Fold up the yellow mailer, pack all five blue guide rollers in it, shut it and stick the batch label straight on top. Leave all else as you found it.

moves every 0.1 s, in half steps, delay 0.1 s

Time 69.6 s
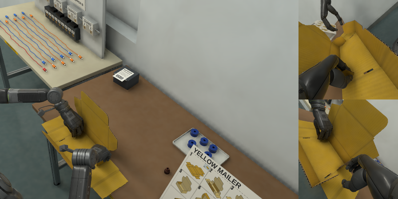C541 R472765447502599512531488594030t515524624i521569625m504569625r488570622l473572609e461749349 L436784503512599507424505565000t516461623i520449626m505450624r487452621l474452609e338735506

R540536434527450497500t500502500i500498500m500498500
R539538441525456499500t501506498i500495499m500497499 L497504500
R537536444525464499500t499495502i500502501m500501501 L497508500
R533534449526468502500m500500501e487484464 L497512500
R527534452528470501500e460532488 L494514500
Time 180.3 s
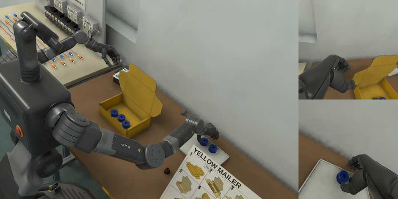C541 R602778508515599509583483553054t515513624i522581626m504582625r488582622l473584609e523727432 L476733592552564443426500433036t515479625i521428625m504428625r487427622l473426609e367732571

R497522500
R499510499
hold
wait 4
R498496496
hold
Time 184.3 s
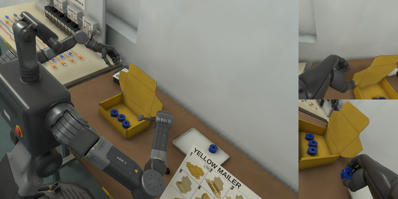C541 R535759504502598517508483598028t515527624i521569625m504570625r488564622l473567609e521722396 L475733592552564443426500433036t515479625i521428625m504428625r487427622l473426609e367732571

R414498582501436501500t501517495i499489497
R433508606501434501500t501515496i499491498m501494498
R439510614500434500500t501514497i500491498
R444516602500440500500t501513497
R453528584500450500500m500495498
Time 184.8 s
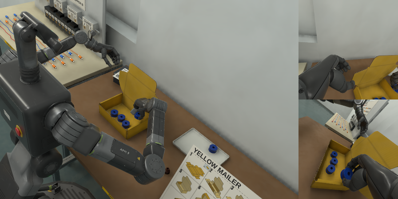C541 R512759525492599515455483587028t515526624i521569626m504570625r488564622l473567609e523728422 L476733592552564443426500433036t515479625i521428625m504428625r487427622l473426609e367732571

R468552551500468500500t501513497i499492498
R486578522503486500500e479522535
R497586503t501512497
R501570496t501513497
R501546496
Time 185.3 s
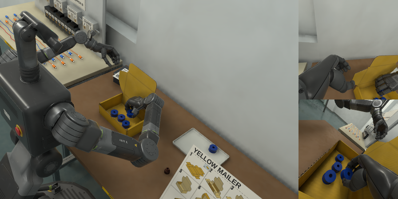C541 R505775537488598513434482573028t515526624i521569625m504570625r488564622l473567609e518732439 L475733592552564443426500433036t515479625i521428625m504428625r487427622l473426609e367732571

R500530497
R499516499
hold
hold
Rt501514497i500491498
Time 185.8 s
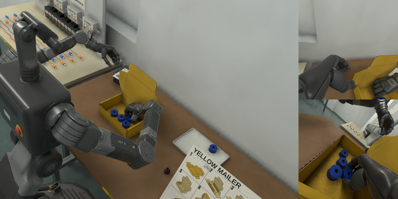C541 R505783537488598514434482573028t515526624i521569625m504570625r488564622l473567609e515735440 L475733592552564443426500433036t515479625i521428625m504428625r487427622l473426609e367732571

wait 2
Rt501511498i500493499m500496499
Rt500504499i500498499m500498499
Rt500499500i500501500m500501500r500501500l500501500
Rt500499500m500501500r500502500l500502500
Rt500498500i500502500m500502500r500503500l500503500
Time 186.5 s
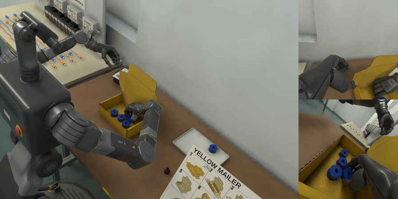C541 R505783537488598513434482573030t515525624i521570625m504571625r488564622l473567609e515735440 L475733592552564443426500433036t515479625i521428625m504428625r487427622l473426609e367732571

Rt500498500i500502500m500502500r500503500l500503500
Rt500493500i500506500m500505500r500507500l500507500
Rt500489500i500510500m500510500r500511500l500514500
Rr500511500
Rm500504500r500509500
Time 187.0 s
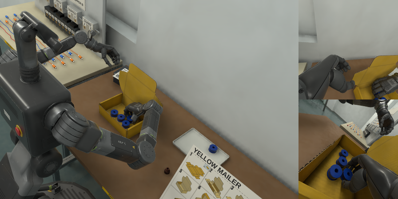C541 R505783537488598513434482573044t515518624i521577626m504577625r488573622l473576609e515735439 L475733592552564443426500433036t515479625i521428625m504428625r487427622l473426609e367732571

hold
Rl499501500
hold
R501496499
R501492499
R500484497
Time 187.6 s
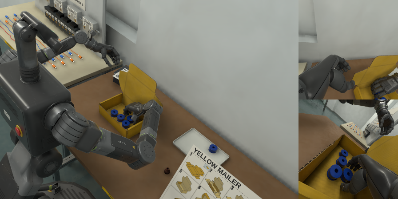C541 R505783537488598513434482573054t515512624i521582625m504581625r488581622l472584609e515735440 L475733592552564443426500433036t515479625i521428625m504428625r487427622l473426609e367732571

R500472497
R500450497
R500430494
R509414481499510501500
R520414459500522503500
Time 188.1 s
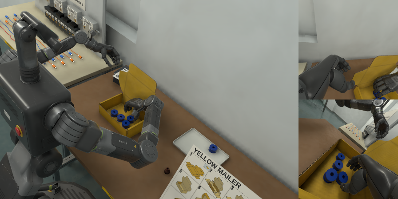C541 R505773537489598514434482573054t515512624i521582625m504581625r488581622l472584609e518732439 L475733592552564443426500433036t515479625i521428625m504428625r487427622l473426609e367732571

R540438425503540505500
R553476395503556508500e510486356
R561494380503564511500
R563496384505564510500
R574498411505564510500
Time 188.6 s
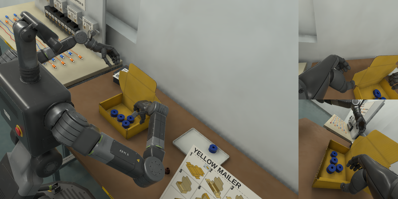C541 R516760517490598520468478592054t515512624i521582625m504581625r488581622l472584609e522727410 L475733592552564443426500433036t515479625i521428625m504428625r487427622l473426609e367732571

R589500442505564510500
R601502467503564508500
R609504479502564507500
R612504485503564508500
R614504483503564508500
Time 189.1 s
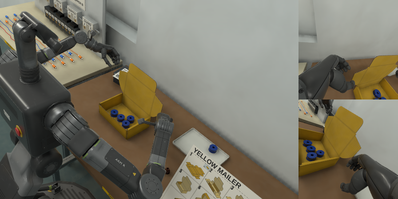C541 R541761503496596528525474593054t515512624i521582625m504581625r488581622l472584609e519722392 L475733592552564443426500433036t515479625i521428625m504428625r487427622l473426609e367732571

R612504482502566507500
R611506484502566507500
R617508486503566505500
R627510487505564507500
R635516486503564508500
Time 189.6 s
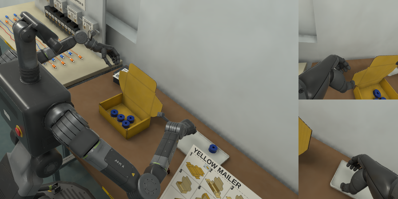C541 R571762500506595530574476562054t515512624i521582625m504581625r488581622l472584609e518729398 L476733592552564443426500433036t515479625i521428625m504428625r487427622l473426609e367732571

R640520488503566508500
R635520489503562508500
R626518491502558507500
R589510493502542504500
R538504499
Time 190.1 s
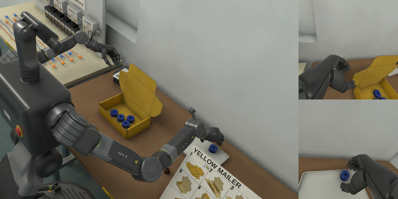C541 R607767497514595528598482512054t515512624i521582625m504581625r488581622l472584609e521730423 L476733592552564443426500433036t515479625i521428625m504428625r487427622l473426609e367732571

R506500500499506499500
hold
hold
hold
hold
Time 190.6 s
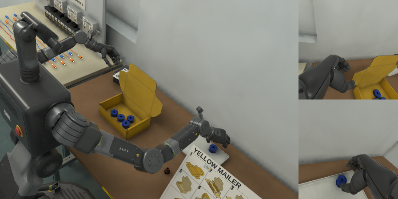C541 R612768497516595527598483503054t515512624i521582625m504581625r488581622l472584609e522729429 L475733592552564443426500433036t515479625i521428625m504428625r487427622l473426609e366732571

hold
hold
hold
R500524500
R501548501
R499558501
